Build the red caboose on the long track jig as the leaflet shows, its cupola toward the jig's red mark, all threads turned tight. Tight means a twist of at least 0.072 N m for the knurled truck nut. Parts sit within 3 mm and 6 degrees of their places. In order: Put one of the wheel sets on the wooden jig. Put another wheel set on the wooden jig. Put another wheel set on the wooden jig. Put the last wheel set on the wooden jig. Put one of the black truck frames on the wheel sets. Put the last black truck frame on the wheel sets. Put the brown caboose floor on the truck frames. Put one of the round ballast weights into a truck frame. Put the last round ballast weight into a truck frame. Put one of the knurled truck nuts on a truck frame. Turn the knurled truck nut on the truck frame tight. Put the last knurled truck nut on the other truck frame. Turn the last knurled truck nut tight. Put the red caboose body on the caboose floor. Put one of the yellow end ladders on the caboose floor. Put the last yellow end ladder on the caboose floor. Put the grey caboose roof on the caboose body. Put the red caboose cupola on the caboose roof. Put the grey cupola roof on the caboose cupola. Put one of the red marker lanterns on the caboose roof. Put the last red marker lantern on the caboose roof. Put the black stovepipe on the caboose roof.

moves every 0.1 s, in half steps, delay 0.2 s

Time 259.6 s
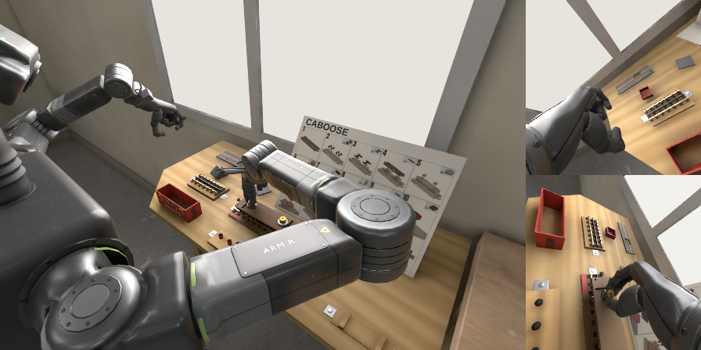C535 R490628400500600499484501599008t514534624i525558625m506557625r490542556l478542551e537570310 L422597452500600500435500424023t517480606i517426607m506456574r490460566l479461559e333578426

R500498498500606500500e468496570
R500498500500614500500
R500498500500618498500e445500593
R500498498500618498500t505516494
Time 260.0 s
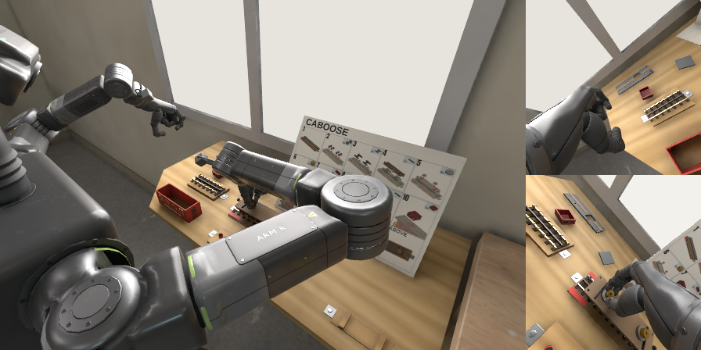C535 R489628399499600500550501587008t514534624i525558625m506557625r490543556l478542551e533569318 L422597452500600500435500424023t517480606i517426607m506456574r490460566l479461559e333578426

R500498498498618500500e429490588
R500500498498616500500t504513496i498493497m500494497e425458579
R500498498498596498500t501505499i499497499m500498499e433450560
R500498496498568498500t499500500i500501500m500501500
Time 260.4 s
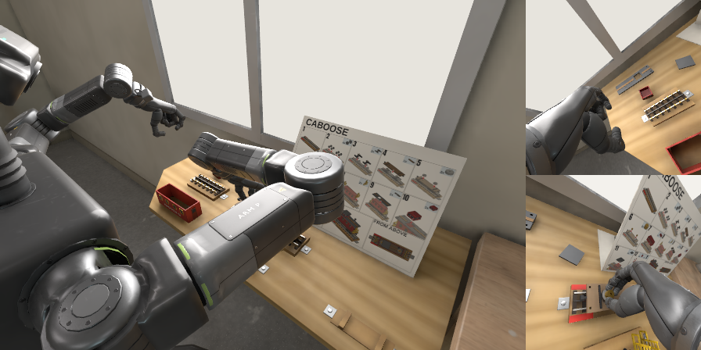C535 R489628400499600501597501522008t515534624i525558625m506557625r490543556l478542551e522569336 L422597452500600500435500424023t517480606i517426607m506456574r490460566l479461559e334578426

R500498496498536500500t500499500i500501500m500501500
Rt500499500i500502500m500502500
R500498498500488502500t501498500i500503500m500502500
R500498498500466502500t501496500i500506500m500506500r500499501l500500501e511484487
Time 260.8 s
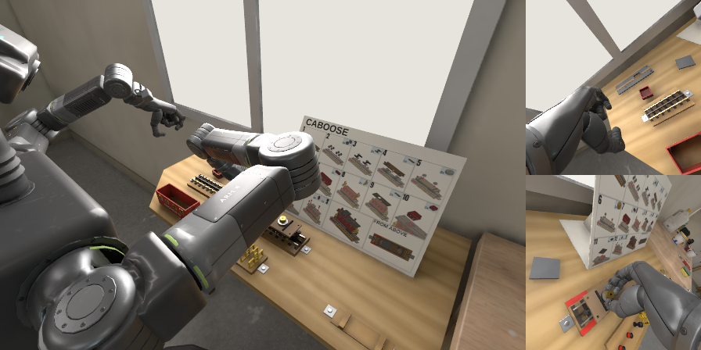C535 R489628400500600500598500481013t513531624i525560625m506559625r490543556l478542551e512564345 L422597452500600500435500424023t517480606i517426607m506456574r490460566l479461559e334578426

R500498496500432500500r500498504l501498503
R500498496500402500500t501498500i499503500m500504500r500499503l501497504
R502498496500386500500t501500500r500498506l500499504e560482430
R502496496500382500500r500499504l500499502
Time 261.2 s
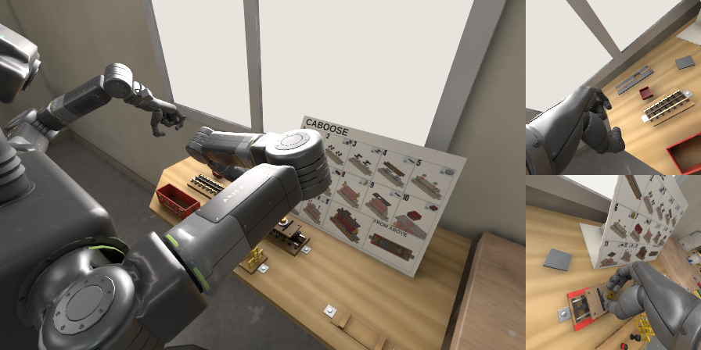C535 R489628400500600500597500525022t514528624i525565625m506565625r490542559l479540554e518561338 L422597452500600500435500424023t517480606i517426607m506456574r490460566l479461559e333578426

R500498496500380502500r500500504l500500502e561494412
R500498496500382502500r500500503 Le500502500
R502498498502390502500l500500502
R502494498502400502500r500500502
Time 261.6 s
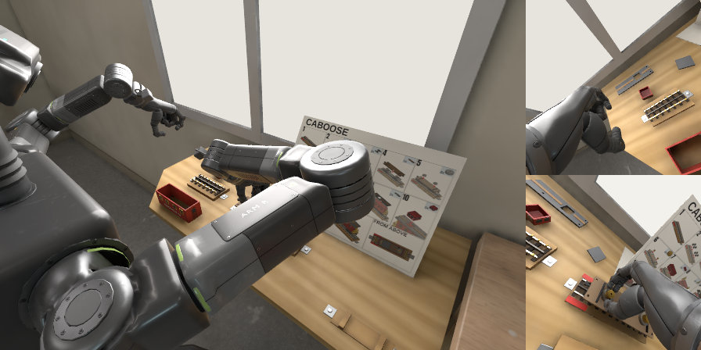C535 R489628399500600498546501589022t515528624i524565625m506565625r490541564l478539557e530559321 L422598452500600500435500424023t517480606i517426607m506456574r490460566l479461559e334579426

R502500498500410502500r500500502l501500502e518500459
R500498500500420502500
R500496500502428502500
R502498498502430500500l500500501
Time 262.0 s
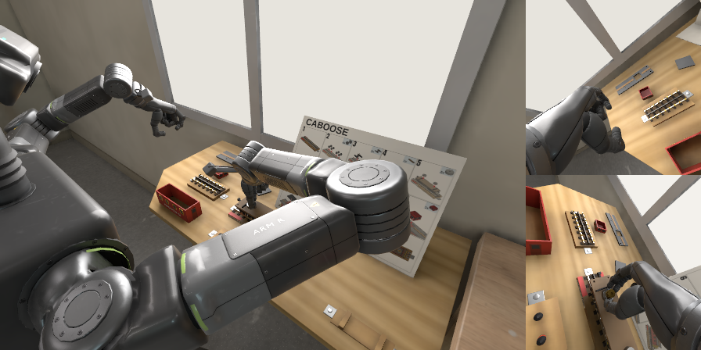C535 R489628399500600499483501598022t515528624i524565625m506565625r490541566l479539559e535559312 L422597452500600500435500424023t517480606i517426607m506456574r490460566l479461559e333578426

R502498498502428500500e508566502
R502498498500424500500e505596510
R502498498500420500500e493608524
R502498498500408500500e479588545
